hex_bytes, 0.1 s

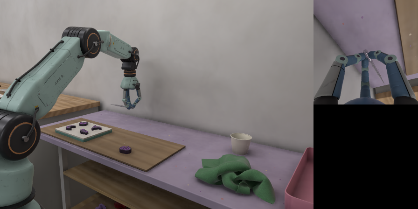R -126 273 1174, 2 100 0, -100 2 2, 5, tips 0 -9 144, 13 7 145, -7 2 144. Camera 357, 0 22 98, 100 -1 0

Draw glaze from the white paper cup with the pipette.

87778D75585A8167F1FFF800800800800800800800800800
